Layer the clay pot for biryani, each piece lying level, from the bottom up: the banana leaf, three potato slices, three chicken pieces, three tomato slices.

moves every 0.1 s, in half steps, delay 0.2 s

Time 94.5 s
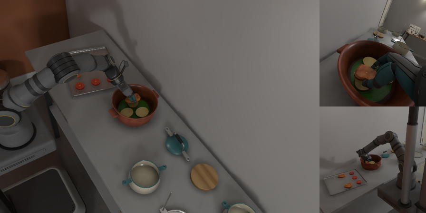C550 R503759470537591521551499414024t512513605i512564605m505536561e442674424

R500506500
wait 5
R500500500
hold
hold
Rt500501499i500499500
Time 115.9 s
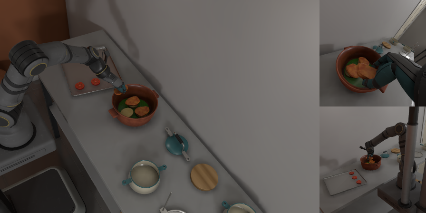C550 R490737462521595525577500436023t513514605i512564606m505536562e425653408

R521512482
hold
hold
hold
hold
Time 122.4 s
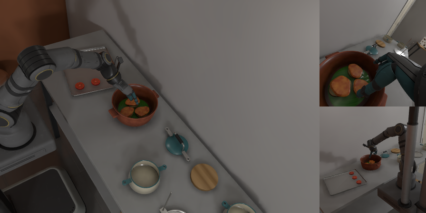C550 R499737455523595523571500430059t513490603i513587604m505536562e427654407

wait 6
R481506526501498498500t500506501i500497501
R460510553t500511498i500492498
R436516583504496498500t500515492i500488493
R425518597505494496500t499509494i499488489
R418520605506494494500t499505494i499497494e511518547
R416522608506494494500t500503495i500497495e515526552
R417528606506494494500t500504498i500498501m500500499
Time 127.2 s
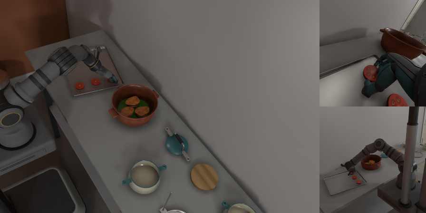C550 R474769510527591532577500437028t513512592i513568593m505537560e435684444

R500484500
R502466497t500504499i500496498m500500497
R509442489500502500500t500502499i500498499
R518424478500506500500m500500499
R535412458500514500500i500499500m500500501
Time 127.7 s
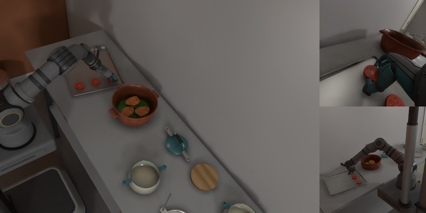C550 R474765509527591533577500436024t513514590i513566591m505537556e434681443

R551408437500520500500t500501500m500500502
R565416418500524500500m500500503
R572426408500526500500t501500500m500500503e508458439
R578442402500528500500i500499500
R581454397500528500500m500500502
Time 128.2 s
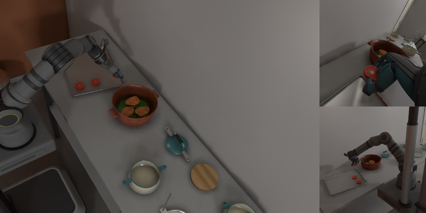C550 R485746496531590529568501426025t513514590i513566591m505537558e435670432

R583466394500528500500
R581474393498528499500t499500500
R578486393497528501500m500500501
R576494401500524500500
R563506419500516500500
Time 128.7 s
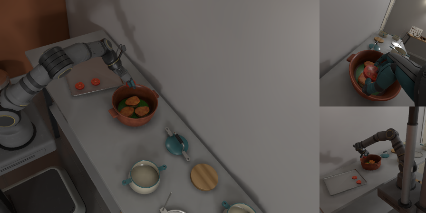C550 R503739473537591521550500414025t513513590i513566591m505537560e437666421

R547512440500510500500i500499500
R526512466
R511506486
hold
hold
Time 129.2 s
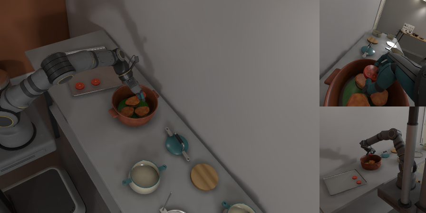C550 R512740461538591519543500410025t513513591i513566592m505537561e439666417

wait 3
R500500500
hold
hold
R509522494
R516546489
R521572485
R520582487
R515578488
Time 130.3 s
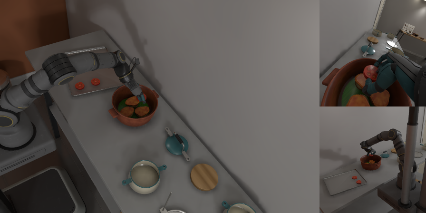C550 R514745460538591518543500410025t513513591i513566592m505537561e441670417

R509566494
R502546497
R501532498
hold
R501506498
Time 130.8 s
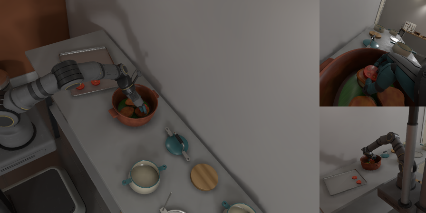C550 R516760458538591518543500410025t513513591i513566592m505537561e445676419

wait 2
Ri500501500m500500501
R500500500t500497501i500502501
Rt500495502i500504502
Rt500494502i500504502m500500501
hold
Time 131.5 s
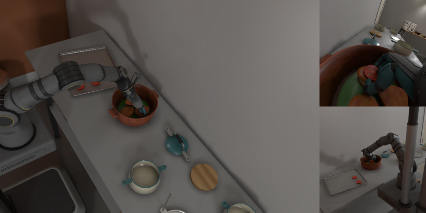C550 R516762458538591518543500410030t513510592i513569593m505537562e446677420

hold
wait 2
R496472502500498500500
R487444506500496500500
R462424516500492500500e471446482
R434424530500486500500e461438483
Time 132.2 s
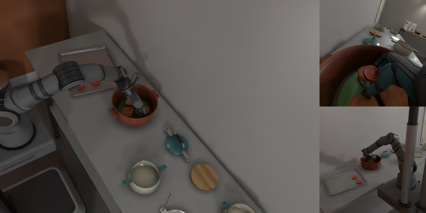C550 R516758458538591519544500410034t513507593i513571594m505537562e444674419

R410438543500480500500
R397452549500478500500
R393466551500476500500
R389476553500476500500
R389486553499476502500
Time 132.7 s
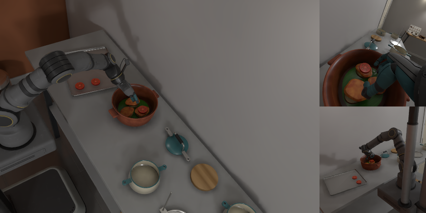C550 R499746466536590524555500416034t513507593i513571594m505537562e434661417

R388496555499476502500
R391506554499476502500
R390514556500476500500
R391524554500476500500
R391530554500476500500e495512535
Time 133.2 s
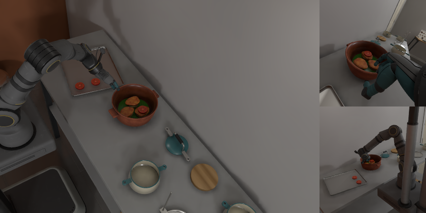C550 R474744478531591529569500428034t513507593i513571594m505537562e426656420

R398542554501476503500
R408550553501478503500
R434554546501484503500
R463552536500490500500
R487536520
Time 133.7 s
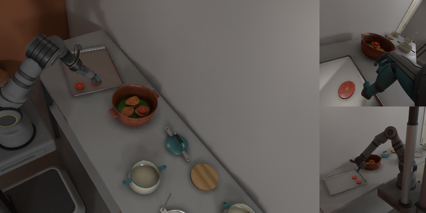C550 R451752490525591534581500441034t513507593i513571594m505537562e427661430

hold
hold
hold
hold
hold
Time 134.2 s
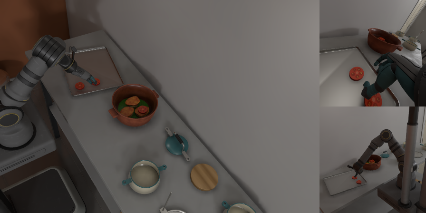C550 R448758494524591535582500443034t513507593i513571594m505537562e428664434

hold
R504498498
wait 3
R510510511
R518520523
R525532532
R527538533
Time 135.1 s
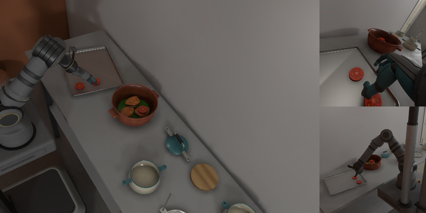C550 R450760495524591535582500443034t513507593i513571594m505537562e429666435

R522540528
R517538522
R510530514
R507524507
R503514502
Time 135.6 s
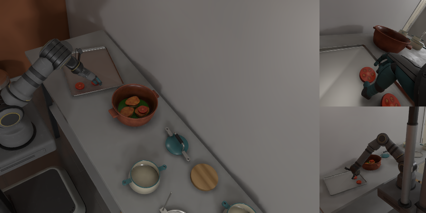C550 R454768501524591535582500443034t513507593i513571594m505537562e431674441

hold
Rt501500500
hold
Ri499500500
Rt499503499i499497498
Rt499502500i500498500
Rt499505500i500496500m500500498
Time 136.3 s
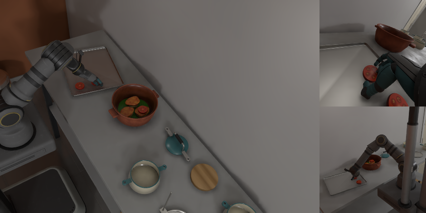C550 R454769502524591535583500444032t514508592i513570592m505537562e431675442

Rt499505500i501496500m500500497
hold
Rm500500497
R503498499t499504498i500497498m500500497
R503488499
R504472498t500504499i500496499m500500497
R509452494500498500500t500499500i499500500
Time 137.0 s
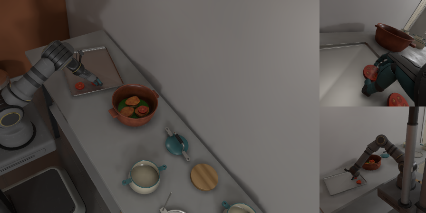C550 R454769502524591535583500444026t514513591i514566591m505537558e431675441

R518436486t500499500m500500501
R541426472500496500500m500500504
R564422458500494500500t500501500e498444428
R583428446500490500500i500499500m500500503e499446419
R592434440500488500500m500500502
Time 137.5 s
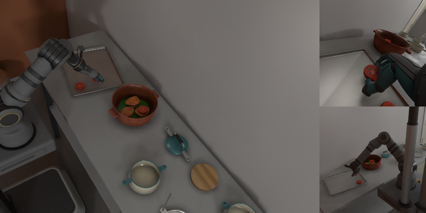C550 R459758499523591535583500445026t513512590i513567591m505537558e430666432

R597442436500488500500
R598448434500488500500
R602454431500488500500
R602460431500488500500
R600470435500490500500
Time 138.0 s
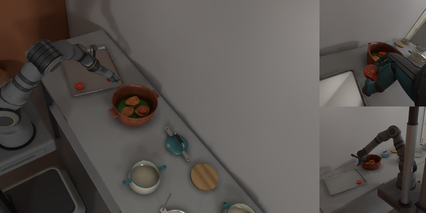C550 R481743484520591538588500453026t513513591i513567591m505537561e428656416

R592480440500492500500
R576496451
R557508462500496500500
R533510478
hold
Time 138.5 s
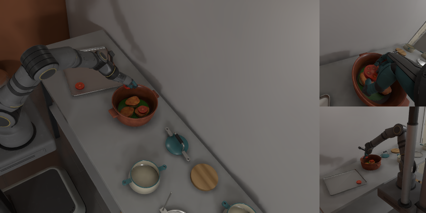C550 R500740472517591538591500459026t513513591i513567591m505537561e429656409

hold
hold
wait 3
R499500502
hold
hold
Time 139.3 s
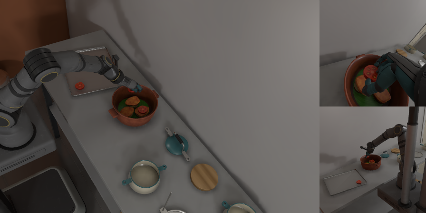C550 R501741471517591539591500459026t513513591i513567591m505537561e430656408

hold
R506522501
R511548502e532526506
R512574503e545540511
R511584502e548546514
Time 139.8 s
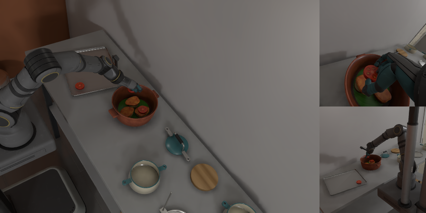C550 R502746472517591539591500459026t513513591i513567591m505537561e432658409

R508578503
R504566500
R502546501501500498500
R501530498
R500516500
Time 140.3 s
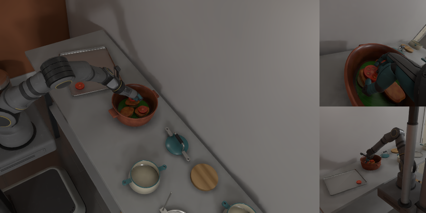C550 R504760472517591539591500459026t513513591i513567591m505537561e441667412

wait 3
Rm500500501
Rt500499501i500501501
Rt500497502i500503502
Rt500495502i500505502m500500501
hold
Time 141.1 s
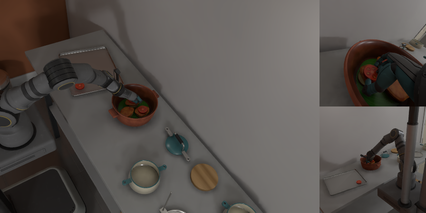C550 R503762472518590539591500459029t513511592i513568593m505537562e442668412

hold
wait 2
R498472499
R493442496
R472416492500502500500
R445410489499504502500
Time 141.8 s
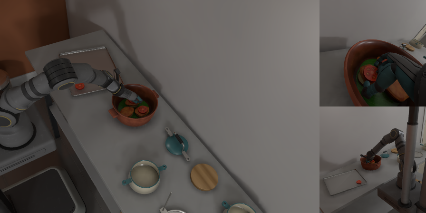C550 R503760472518590539591500459034t513507593i513572594m505536562e440665411

R415426492
R394448500497504501500
R380474510497504501500
R378492518496504502500
R375504523498504503500
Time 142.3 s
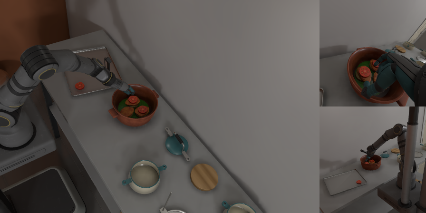C550 R488744471518591538590500457034t513507593i513572594m505536562e423652410

R376512524499504502500e471490517
R375516526499504502500
R378520525497504501500
R378522525
R380526526499504502500
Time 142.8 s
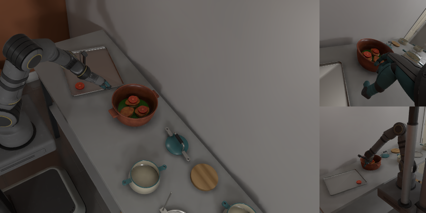C550 R461745476519591536589500454034t513507593i513572594m505536562e416649414

R384534527499504502500
R393542528
R421548524499502502500
R453548522
R482534514
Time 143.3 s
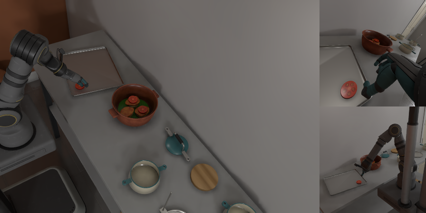C550 R433753482520592535587499451034t513507593i513572594m505536562e419654426

R496518507499500502500
hold
hold
hold
hold
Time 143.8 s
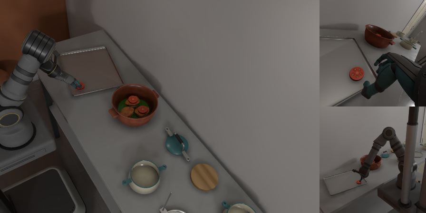C550 R431758484519592534587500451034t513507593i513572594m505536562e421658431

hold
R503498499
hold
hold
R501498498
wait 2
R510510511
R517522522
R520536532
R522540533
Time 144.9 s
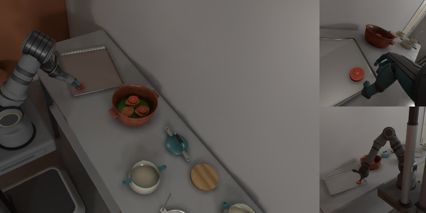C550 R433760486519592534587500451034t513507593i513572594m505536562e422660433

R518540528
R513538520
R509530513
R505524508
hold
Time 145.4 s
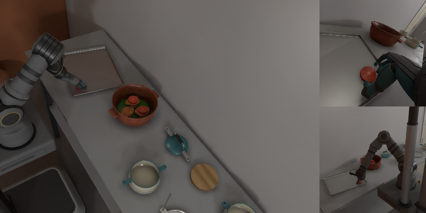C550 R435768491519592534587500451034t513507593i513572594m505536562e426667439

hold
R503504499t500499500
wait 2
Rt500505498i500495498
Rt500504500i500497500m500500499
Rt499505500i500495500m500500497
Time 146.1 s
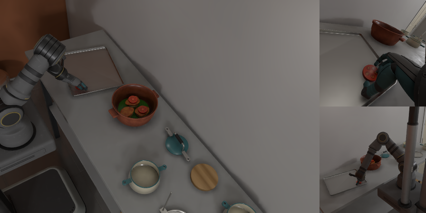C550 R436769492519592534587500451033t514508592i513571593m505536562e426669440

Rt499505499i500496499
Rm500500497
Rt500505499i501495498m500500497
R501492498t500503499i500497499
R501478498t500502500i500498500m500500498
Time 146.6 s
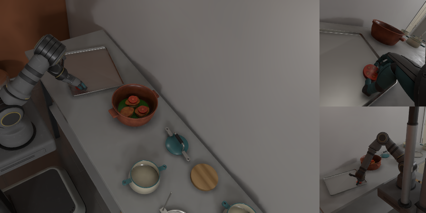C550 R436770492519592534587500451025t513513590i513566591m505537559e426669441

R508460495500502500500t500499500i500501500m500501500
R515444491t500499500m500500502e494464464
R537434478500506500500m500500503e493456446
R563430464500510500500i500499500e492450434
R585434451500514500500m500500502e489452427
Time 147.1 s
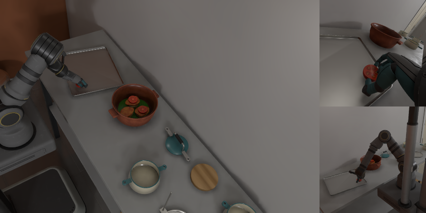C550 R439759490520592534586500449026t513513591i513567591m505537559e425663435

R597442443500516500500
R603452441500518500500
R606456439500518500500m500500501
R606460439500520500500
R607460437500520500500
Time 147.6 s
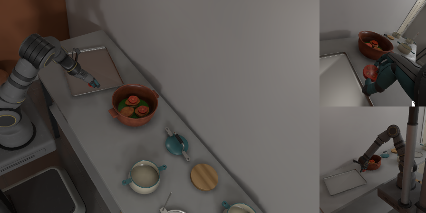C550 R459749479523592531580500440026t513513590i513567591m505537561e423654420

R607462437500520500500
R607464437498520499500
R605470441499518497500
R600478442499518497500
R587490448501514498500
